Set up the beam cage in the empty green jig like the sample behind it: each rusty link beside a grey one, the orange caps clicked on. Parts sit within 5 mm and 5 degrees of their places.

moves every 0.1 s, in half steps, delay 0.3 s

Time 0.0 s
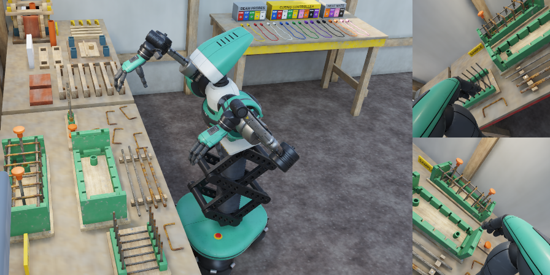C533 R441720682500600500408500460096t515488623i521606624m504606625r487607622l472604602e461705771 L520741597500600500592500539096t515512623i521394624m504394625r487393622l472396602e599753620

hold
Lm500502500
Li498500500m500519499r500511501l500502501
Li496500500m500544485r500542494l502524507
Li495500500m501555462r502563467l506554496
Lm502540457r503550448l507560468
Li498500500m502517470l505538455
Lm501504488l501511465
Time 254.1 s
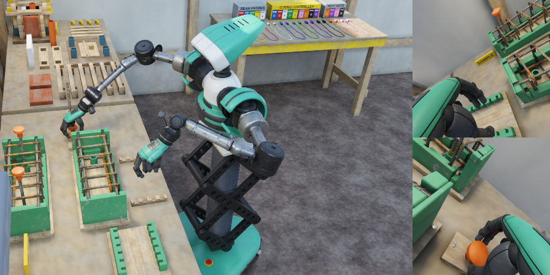C533 R367802707500600500405500469040t515518625i524572626m506574626r490540566l479539560e444719772 L470747577500600500588500548041t515481625i524426625m506426626r491460565l479461560e572719567

Rm500492498r500500497l501500497
R500498500t501513497i499491498m500494499r500500497l501500497
Rr500500497
Rr500500497l500500498
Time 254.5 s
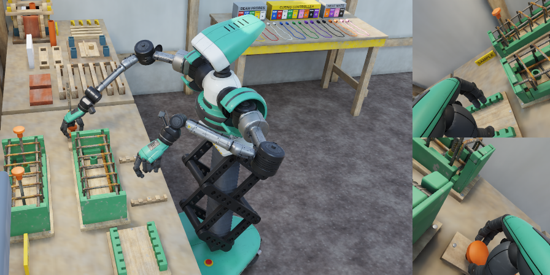C533 R367802707500600500405500469037t515520625i524571626m506572625r490540565l479539558e444719772 L470747577500600500588500548041t515481625i524426625m506426626r491460565l479461560e572719567

Rr500500497l500500498
hold
Rt502513497r500501497l500501498
hold
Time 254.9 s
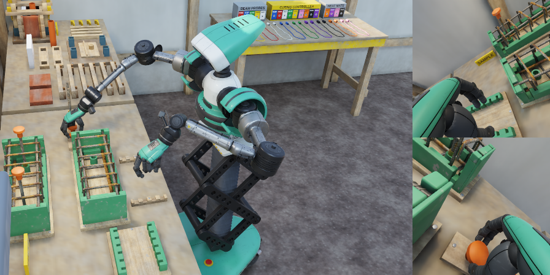C533 R367802707500600500405500469037t515520624i524571626m506572625r490540561l479539555e444719772 L470747577500600500588500548041t515481625i524426625m506426626r491460565l479461560e572719567

R500486500e503486501
R500462500r499501499l500501499
R501432502
R500410506
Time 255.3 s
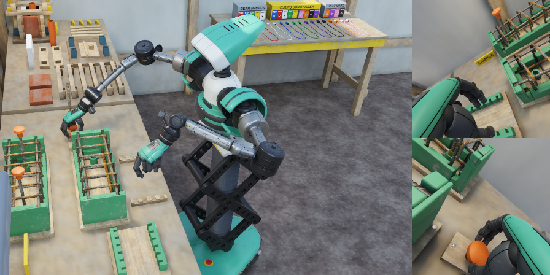C533 R367801707500600500405500469037t515520624i524571626m506572625r491541558l479540552e444719772 L470747577500600500588500548041t515481625i524426625m506426626r491460565l479461560e572719567

R497394509t501515498i499491498m500494498r500501499l500501499
R496390512e515466520
R496392512t502517497i498490498m500493498r500502499e511468515
R496390512t502519496i498489498m500492498e511468509
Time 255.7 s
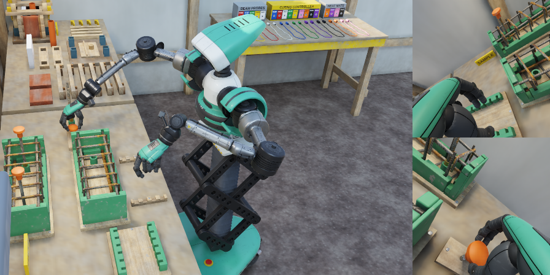C533 R367789708500600500405500469037t516520624i524571625m506572625r490542557l478541552e446714775 L470747577500600500588500548041t515481625i524426625m506426626r491460565l479461560e572719568

R496390514t501514497i499491498m500495498
R494390515i499491498
R489400529
R481412551
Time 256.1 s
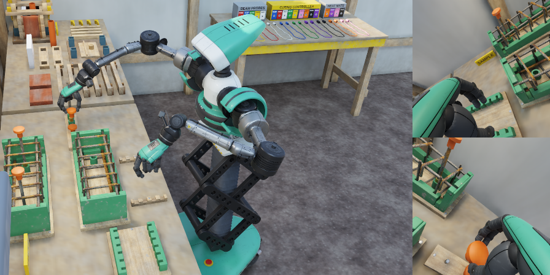C533 R366763711500600500405500468036t516520624i524570626m506572625r490543556l478542551e450706779 L470747577500600500588500548041t515481625i524426625m506426626r491460565l479461560e572719568

R472436575
R467464591e514498516
R466484594e511504515
R470494586t502516497i499490498m500494499e506508511
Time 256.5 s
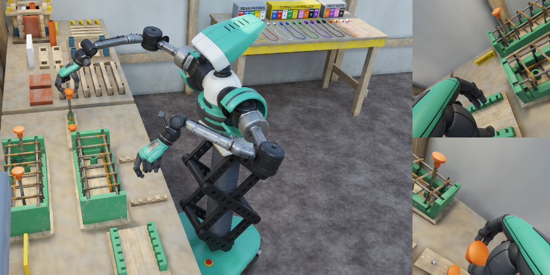C533 R363743718500600500405500468037t516519624i524570626m506572625r490543556l478542551e452704780 L470747577500600500588500548041t515481625i524426625m506426626r491460565l479461560e572719568

R476498567t502518496m500493498e504506507
R482498546t502520495i498488497m499492498e500500500
R490496527
Rt502514498i498491498m500495499
